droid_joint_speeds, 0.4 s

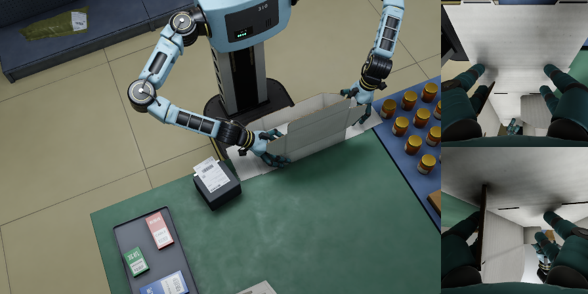R joints 76 57 -95 106 -73 29 49, 510 -80 811, 29 73 -62, -94 33 -4, 82, tips 19 -50 131, 19 48 129, -19 40 132, -19 -50 131. L joints 96 60 -108 103 -73 65 36, 466 208 804, -1 -34 -94, 100 -1 0, 83, tips 19 49 131, 19 -50 131, -19 -51 131, -19 49 132. Torso joints 581. Base. Camera 1303 -438 2368, -50 9 -86, 37 92 -12

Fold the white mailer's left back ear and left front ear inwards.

[0.00, 0.00, 0.00, 0.00, 0.00, 0.00, 0.00, 0.40, 0.000, -0.007, -0.002, 0.000, 0.009, 0.000, 0.000, 0.011, -0.001, 0.000, -0.011, -0.002, 0.00, 0.00, 0.00, 0.00, 0.00, 0.00, 0.00, 0.25, 0.000, 0.000, 0.000, 0.000, 0.000, 0.000, 0.000, 0.000, 0.000, 0.000, 0.000, 0.000, 0.000, 0.000, 0.000, 0.000]
